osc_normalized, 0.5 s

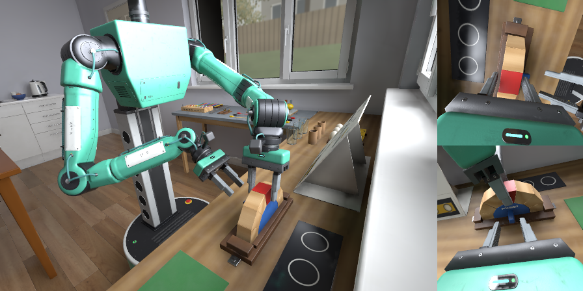R 564 -144 89, 82 1 -57, 1 -100 0, 44. L 655 -145 103, 1 -19 -98, -100 0 -1, 54. Base. Camera 867 -570 430, -59 72 -37, 79 61 -8

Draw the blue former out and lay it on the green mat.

[-0.003, -0.010, -0.008, -0.003, -0.011, 0.014, 0.19, 0.001, 0.020, 0.092, 0.000, 0.000, 0.000, 0.02, 0.000, 0.000, 0.000]
